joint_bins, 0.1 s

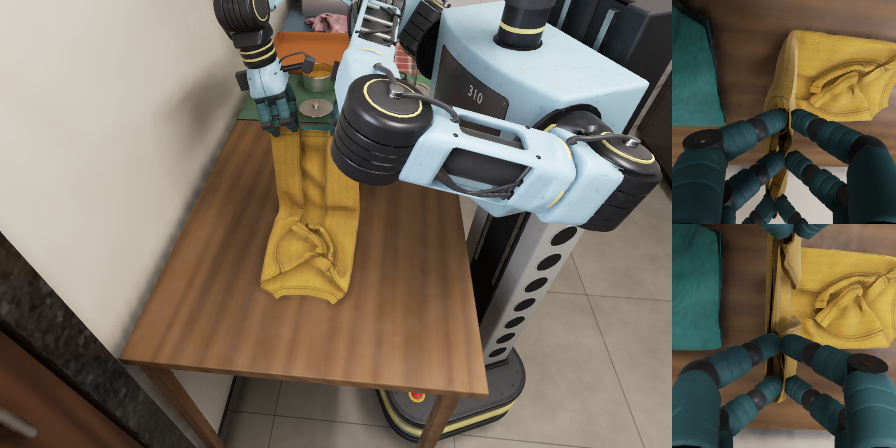R joints 123 53 -110 113 122 -90 -16, 384 -180 213, -19 10 -98, 31 95 3, 0, tips 19 -9 128, 19 5 127, -19 7 128, -19 -8 128. L joints 105 -11 -81 104 91 -96 6, 278 -139 214, 26 -5 -96, 30 95 4, 0, tips 18 10 130, 19 -6 128, -19 -7 129, -19 8 129. Torso joints 645. Base. Camera 471 507 658, -18 -67 -72, -96 28 -2

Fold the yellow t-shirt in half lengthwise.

127 126 129 127 129 130 130 0 128 128 128 128 128 128 128 128 128 128 128 128 127 133 128 133 127 129 127 0 128 128 128 128 128 128 128 128 128 128 128 128 128 128 128 128
